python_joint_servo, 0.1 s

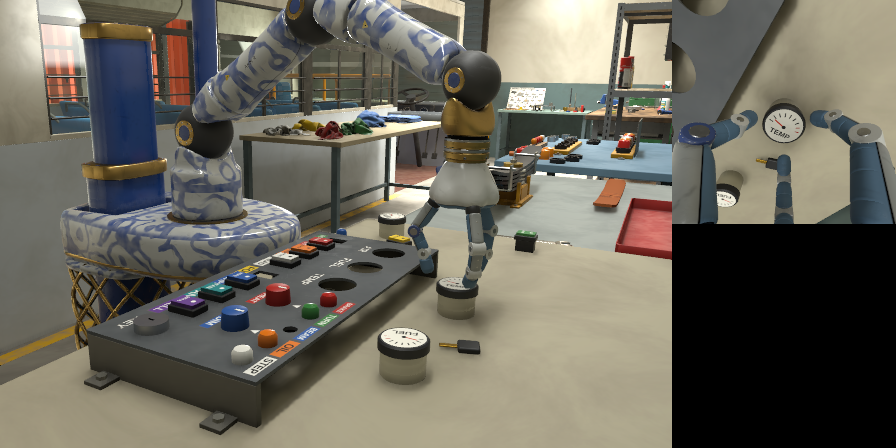R joints 4 47 -16 69 12 66 -27, 621 -132 67, 0 -1 -100, 99 12 0, 67, tips 0 -42 146, 36 21 147, -36 21 147. Torso joints 495. Base. Camera 846 -897 322, -47 85 -24, 88 48 1
arm.servo_j([0.073, 0.822, -0.280, 1.200, 0.218, 1.149, -0.473])
arm.gripper.move(0.067)
arm.move_thumb(0.000, -0.042, 0.146)
arm.move_index(0.036, 0.021, 0.147)
arm.move_middle(-0.036, 0.021, 0.147)
torso.move(0.495)
base.move(0.000, 0.000, 0.000)

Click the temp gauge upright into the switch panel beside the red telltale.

arm.servo_j([0.073, 0.832, -0.277, 1.218, 0.220, 1.121, -0.476])
arm.gripper.move(0.068)
arm.move_index(0.036, 0.021, 0.146)
arm.move_middle(-0.036, 0.021, 0.146)
